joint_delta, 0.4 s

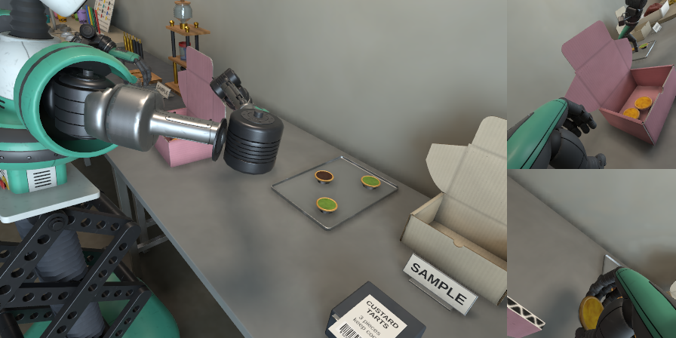R joints 86 57 -84 118 43 -84 79, 527 -199 112, 1 -5 -100, 96 -27 3, 44, tips 14 13 124, 21 70 125, 4 74 125, -13 70 121, -28 68 109. L joints 8 40 28 119 87 -89 -30, 430 304 170, 12 -28 -95, -67 68 -29, 40, tips 14 -19 124, 21 -74 125, 4 -74 125, -13 -75 121, -28 -76 109. Torso joints 216. Base. Camera -153 -807 594, 62 56 -54, 70 -72 5

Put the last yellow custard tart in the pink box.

R484474513651501402595485t500506500i500497499m500497499r500499500l500500500 L499499499499499501499500t500500500i500500499m500500499r500500500l500500500 B500500500
